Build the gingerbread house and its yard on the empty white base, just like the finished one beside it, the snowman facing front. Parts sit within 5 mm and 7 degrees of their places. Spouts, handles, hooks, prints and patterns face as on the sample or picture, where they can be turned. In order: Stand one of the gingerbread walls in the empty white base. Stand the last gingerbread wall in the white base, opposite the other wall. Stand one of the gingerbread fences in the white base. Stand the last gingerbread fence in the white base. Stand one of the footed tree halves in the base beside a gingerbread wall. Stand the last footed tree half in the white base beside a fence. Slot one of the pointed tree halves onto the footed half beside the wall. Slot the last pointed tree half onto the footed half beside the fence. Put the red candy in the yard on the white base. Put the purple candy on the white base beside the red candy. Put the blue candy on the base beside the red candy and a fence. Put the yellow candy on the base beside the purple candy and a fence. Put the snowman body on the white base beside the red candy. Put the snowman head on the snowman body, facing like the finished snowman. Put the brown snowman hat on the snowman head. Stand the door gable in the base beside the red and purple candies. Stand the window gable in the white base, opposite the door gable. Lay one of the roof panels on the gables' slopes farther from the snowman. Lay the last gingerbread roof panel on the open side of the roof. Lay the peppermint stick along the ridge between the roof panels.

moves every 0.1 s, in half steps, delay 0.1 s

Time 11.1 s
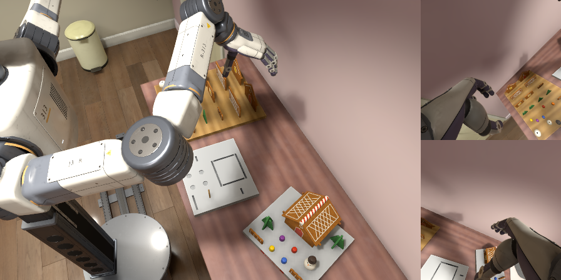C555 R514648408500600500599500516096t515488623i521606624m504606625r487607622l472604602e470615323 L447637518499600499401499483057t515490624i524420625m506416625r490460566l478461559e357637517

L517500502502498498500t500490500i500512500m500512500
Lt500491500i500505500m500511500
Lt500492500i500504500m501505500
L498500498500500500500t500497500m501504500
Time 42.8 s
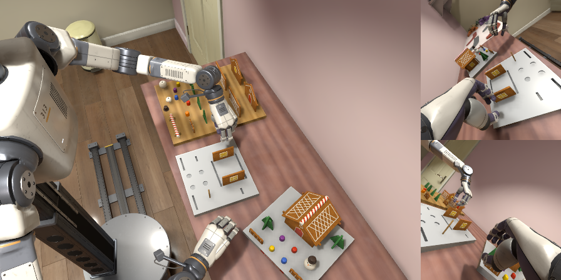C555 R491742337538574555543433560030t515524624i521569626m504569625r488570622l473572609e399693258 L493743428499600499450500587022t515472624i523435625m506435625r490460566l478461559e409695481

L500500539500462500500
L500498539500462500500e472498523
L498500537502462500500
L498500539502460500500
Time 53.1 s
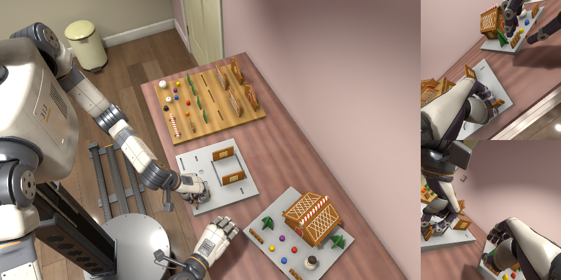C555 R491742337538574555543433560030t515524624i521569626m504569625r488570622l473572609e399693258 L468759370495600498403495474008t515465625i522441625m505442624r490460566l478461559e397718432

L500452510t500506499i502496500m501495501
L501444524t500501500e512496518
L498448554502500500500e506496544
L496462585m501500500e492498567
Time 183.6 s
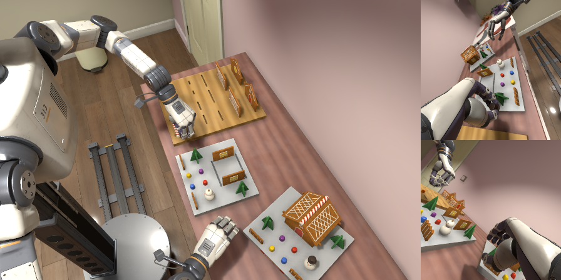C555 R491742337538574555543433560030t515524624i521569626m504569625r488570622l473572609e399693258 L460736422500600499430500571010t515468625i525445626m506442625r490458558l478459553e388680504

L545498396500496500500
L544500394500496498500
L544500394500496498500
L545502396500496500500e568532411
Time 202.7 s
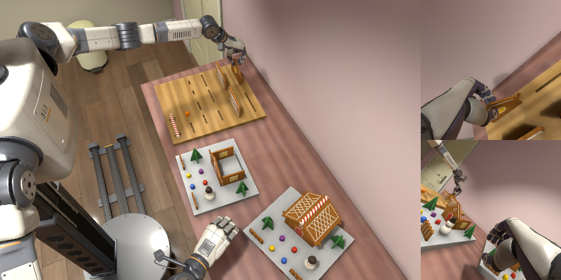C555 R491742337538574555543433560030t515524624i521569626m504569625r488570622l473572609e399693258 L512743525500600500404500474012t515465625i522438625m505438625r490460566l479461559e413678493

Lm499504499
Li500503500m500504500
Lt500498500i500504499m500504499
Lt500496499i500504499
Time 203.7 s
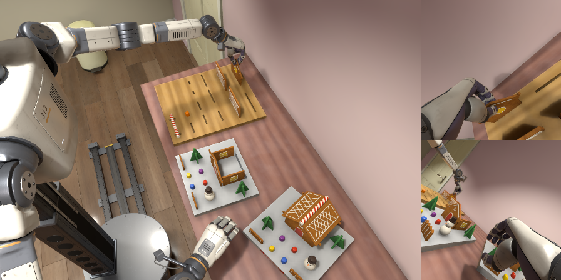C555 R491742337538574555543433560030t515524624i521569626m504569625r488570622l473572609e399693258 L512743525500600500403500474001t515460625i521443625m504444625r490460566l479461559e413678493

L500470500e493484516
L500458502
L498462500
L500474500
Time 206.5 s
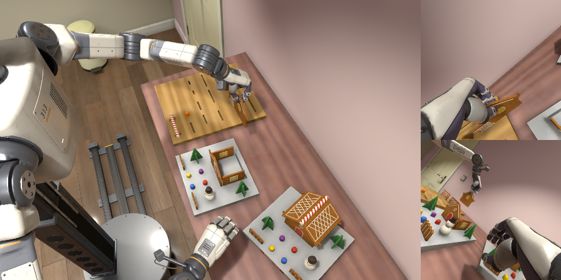C555 R491742337538574555543433560030t515524624i521569626m504569625r488570622l473572609e399693258 L511717443500600498403500475001t515461624i521444625m504445624r490460566l479461559e419684484

L498508388e538512440
L498516390
L498534398
L498550408
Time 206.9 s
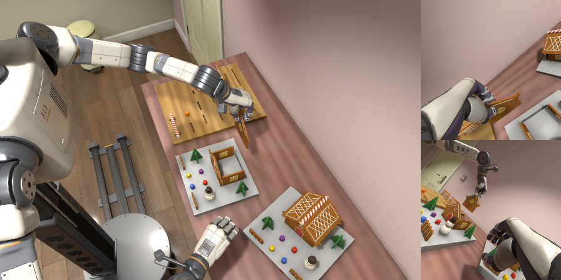C555 R491742337538574555543433560030t515524624i521569626m504569625r488570622l473572609e399693258 L511718421500600497403499475001t515461624i521444625m504445624r490460566l479461559e427687471

L498562435
L500564463
L499556486
L499540496
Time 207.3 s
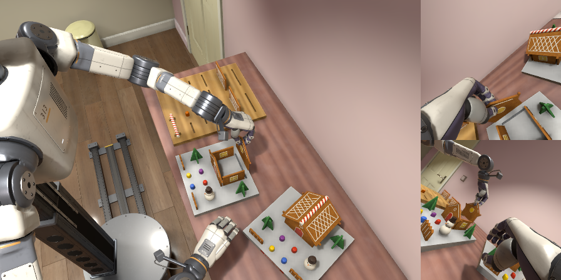C555 R491742337538574555543433560030t515524624i521569626m504569625r488570622l473572609e399693258 L511730407500600497403499475001t515461624i521444625m504445624r490460566l479461559e428692461

L500520500
hold
L500500500
hold
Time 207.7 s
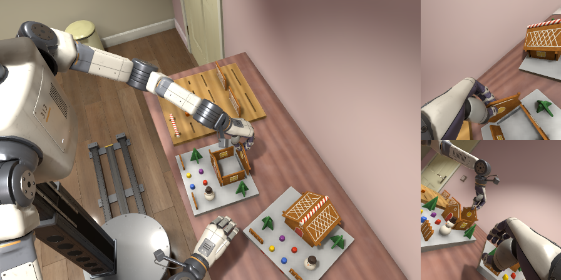C555 R491742337538574555543433560030t515524624i521569626m504569625r488570622l473572609e399693258 L511735406500600497403499475001t515461624i521444625m504445624r490460566l479461559e427694459

hold
hold
L496510499500502502500
L491520498502502502500e500500502
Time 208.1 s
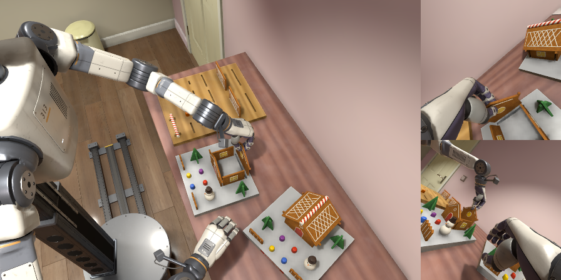C555 R491742337538574555543433560030t515524624i521569626m504569625r488570622l473572609e399693258 L511735406500600497403499475001t515461624i521444625m504445624r490460566l479461559e427694459

L493524497502502502500
L498514500
L500512500
L500512500
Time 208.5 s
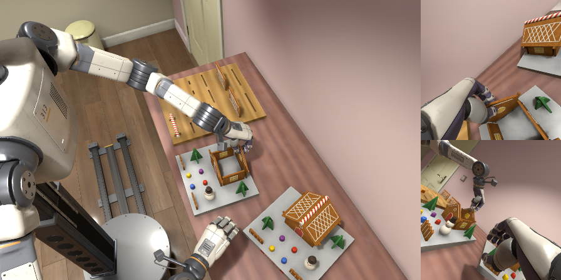C555 R491742337538574555543433560030t515524624i521569626m504569625r488570622l473572609e399693258 L510739406499600498403498476001t515461624i521444625m504445624r490460566l479461559e427694460

L500512500
L500512500
L500510500
L500508500
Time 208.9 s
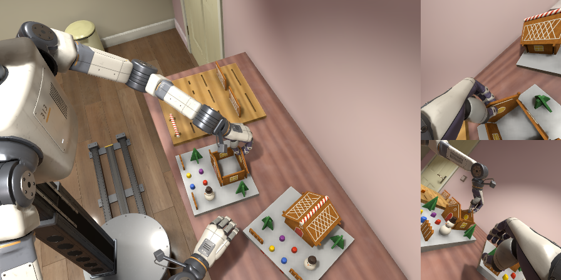C555 R491742337538574555543433560030t515524624i521569626m504569625r488570622l473572609e399693258 L510742406499600498403498476001t515461624i521444625m504445624r490460566l479461559e426695459

hold
hold
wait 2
Lt499498499i500504498m500504498
L500500500t500499500i500501500m500501500
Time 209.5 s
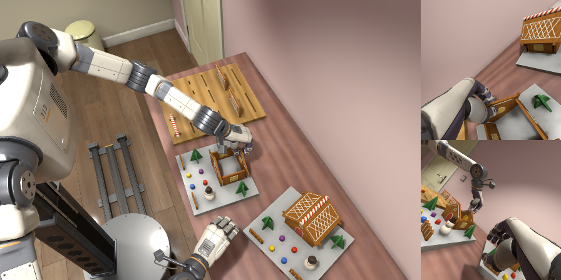C555 R491742337538574555543433560030t515524624i521569626m504569625r488570622l473572609e399693258 L510742406499600498403499476001t515461624i521444625m505445624r490460566l479461559e426695459

L500498500t500501500i500499500m500499500
L500494500t500502499i500496500m500496500
L500482500t500504500i500494500m500494500
L500468502t500510500i500491501m500490501
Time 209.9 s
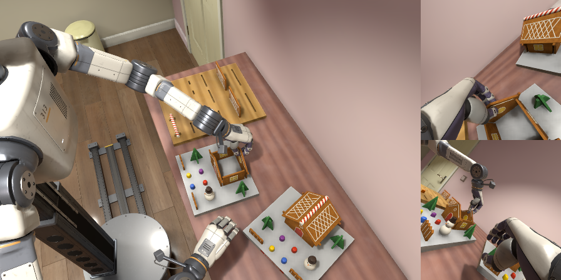C555 R491742337538574555543433560030t515524624i521569626m504569625r488570622l473572609e399693258 L510742406499600498403498476005t516463625i522443625m504444624r490460566l479461559e426695459

L497454515t500508500i501494500m501493501
L496448536i502497500
L491458572m501499500
L489476599
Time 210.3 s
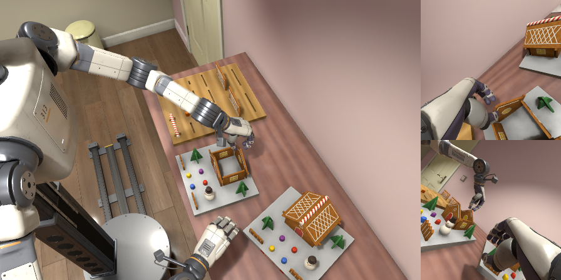C555 R491742337538574555543433560030t515524624i521569626m504569625r488570622l473572609e399693258 L509734409499600498403499476022t515472624i523435625m505435625r490460566l479461559e426693462

L485492616e459482583
L485496618500498500500m501500500e457478581
L485498616
L486500614
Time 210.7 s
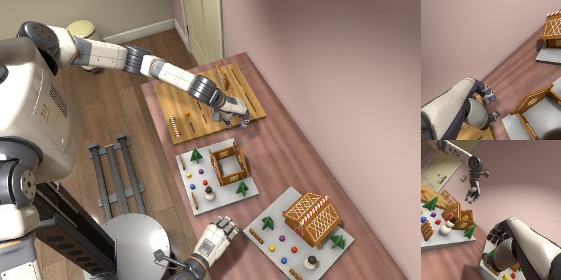C555 R491742337538574555543433560030t515524624i521569626m504569625r488570622l473572609e399693258 L507731430499600498403499476022t516472624i524435625m506435625r490460566l479461559e419690478

L487502616502500500500
L487500616
L485500618
L485500618500498500500e453464555
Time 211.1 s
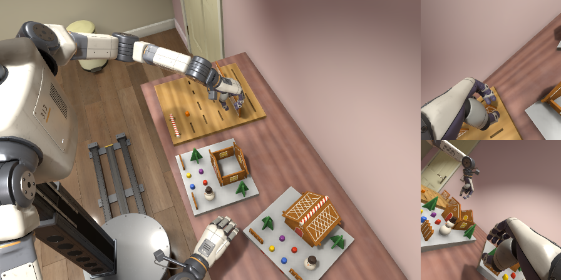C555 R491742337538574555543433560030t515524624i521569626m504569625r488570622l473572609e399693258 L504731453499600499403499475022t516472624i524435625m507435625r490460566l479461559e408686491

L487500616
L487500616
L484500614
L485500618502498500500
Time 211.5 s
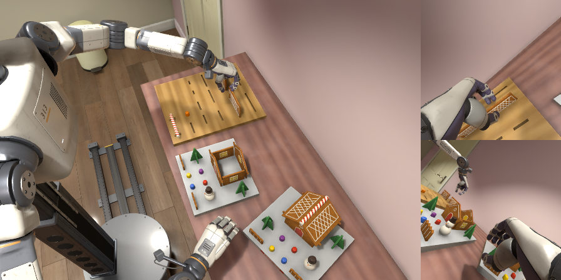C555 R491742337538574555543433560030t515524624i521569626m504569625r488570622l473572609e399693258 L501731476499600499403499475022t516472624i524435625m507435625r490460566l479461559e399679500

L485502616
L487506616
L486514612
L487522607
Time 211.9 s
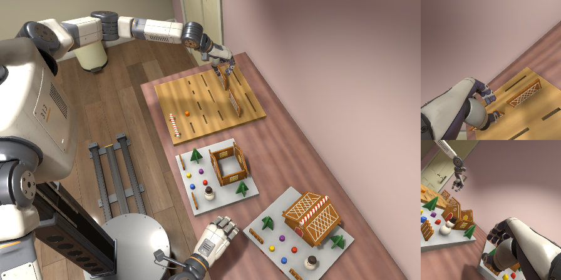C555 R491742337538574555543433560030t515524624i521569626m504569625r488570622l473572609e399693258 L497731500500600500404500474022t516472624i524435625m507435625r490460566l479461559e392674506

L489536590
L491546563
L495546532
L498538511
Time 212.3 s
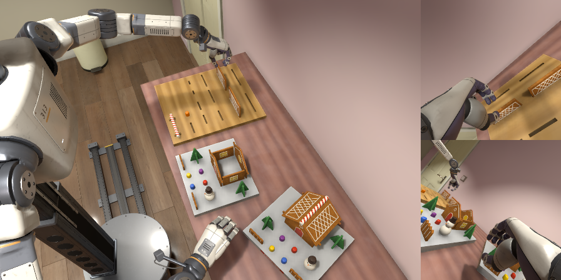C555 R491742337538574555543433560030t515524624i521569626m504569625r488570622l473572609e399693258 L495738518500600500404499474022t516472624i524435625m507435625r490460566l479461559e391673507

L502522500
hold
L500502500
hold
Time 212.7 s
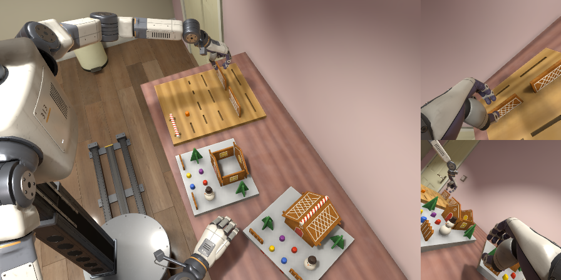C555 R491742337538574555543433560030t515524624i521569626m504569625r488570622l473572609e399693258 L495743520500600500404500474022t516472624i524435625m507435625r490460566l479461559e392675505

hold
hold
L500514500
L500530500e505506495
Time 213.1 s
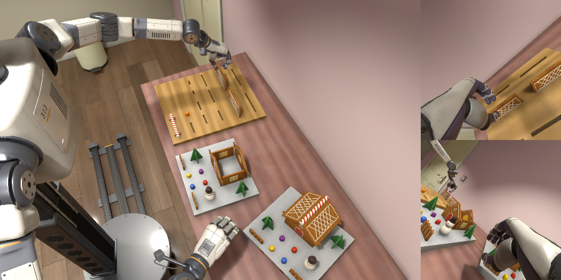C555 R491742337538574555543433560030t515524624i521569626m504569625r488570622l473572609e399693258 L495743520500600500404500474022t516472624i524435625m507435625r490460566l479461559e392675505

L500536498
L500530500
L500518500
hold
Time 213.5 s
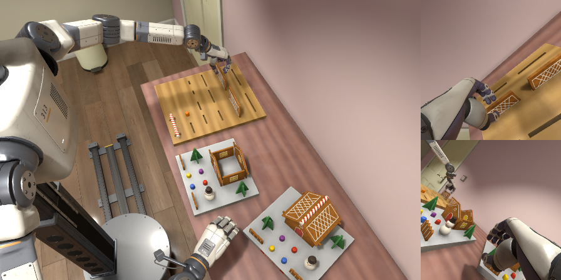C555 R491742337538574555543433560030t515524624i521569626m504569625r488570622l473572609e399693258 L495749519500600500404500474022t516472624i524435625m507435625r490460566l479461559e393677504

hold
hold
Lt499496501i498503500m499503500
hold
Lt500495500m499503500
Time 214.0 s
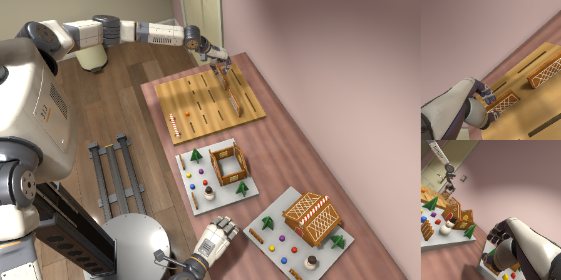C555 R491742337538574555543433560030t515524624i521569626m504569625r488570622l473572609e399693258 L495750519500600500404500474019t515471625i523437625m506436625r490460566l479461559e393677504

Lt501492499i500503500m499504500
Lt501492499i500503500m499504500
Lt501493499i500503500m499504499
Lt500495500i499504500m499505499
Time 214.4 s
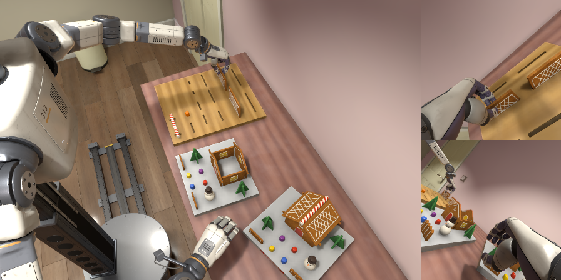C555 R491742337538574555543433560030t515524624i521569626m504569625r488570622l473572609e399693258 L495750519500600500404500474007t516462624i522440625m505441625r490460566l479461559e393677504

Li499504499m500505498
Lt500496499i499505498m500505498
Lt500495498i500506498m500506497
Li500506498
